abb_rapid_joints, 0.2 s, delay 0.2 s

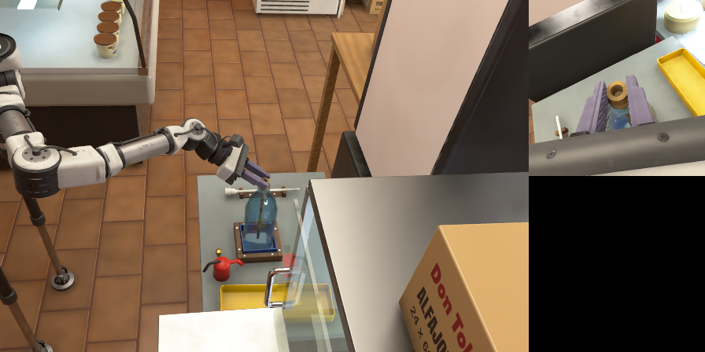R joints 64 93 -99 106 31 -53 -101, 907 -140 275, 85 -17 -50, -20 -98 -1, 22. Torso joints 672. Camera 811 -1041 1196, 8 70 -71, 100 -2 8
MoveAbsJ [64.2,93.4,-99.1,105.7,31.3,-52.9,-100.6], vmax, fine, tool0;
g_MoveTo 22.0;
Set_torso [671.6];

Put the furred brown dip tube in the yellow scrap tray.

MoveAbsJ [64.7,97.7,-95.9,106.1,37.6,-53.5,-102.9], vmax, fine, tool0;
g_MoveTo 19.7;
